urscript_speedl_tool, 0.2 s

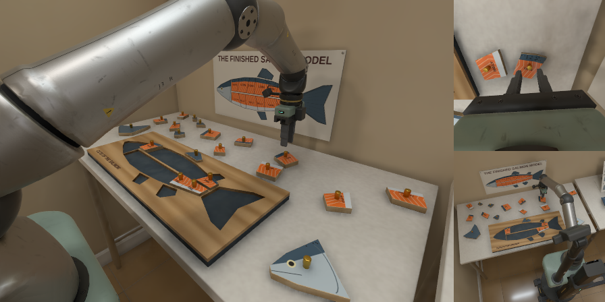R 190 277 678, 1 100 0, 64 0 77, 32. Base. Camera 1172, -1 42 91, 100 2 0

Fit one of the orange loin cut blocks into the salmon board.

speedl(in_tool([0.004, 0.004, 0.085, 0.00, 0.00, 0.00]), a=5)
rq_move(182)
set_base([0.000, 0.000, 0.00])
